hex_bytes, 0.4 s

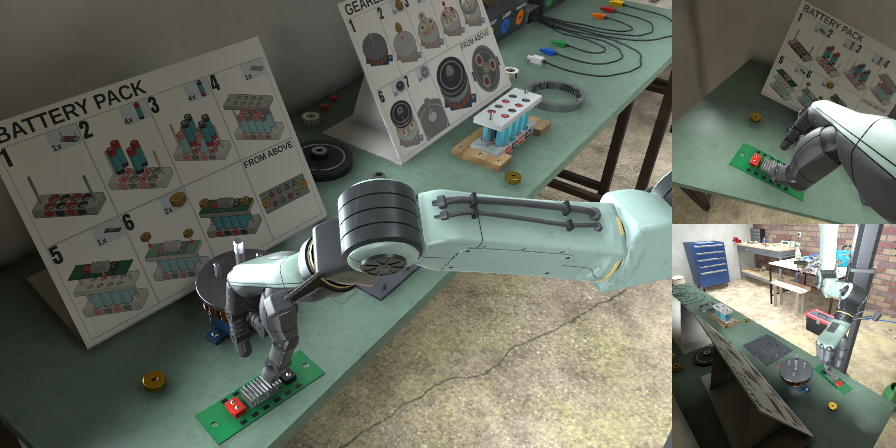R -95 576 523, -16 98 -14, -65 0 76, 17, tips 19 31 149, 20 81 150, 8 53 90, -13 48 80. Base. Camera 642, -1 60 80, 100 1 0

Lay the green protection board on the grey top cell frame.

7D17F28D8800800800DAD800800800800800800800800800800800800800800800
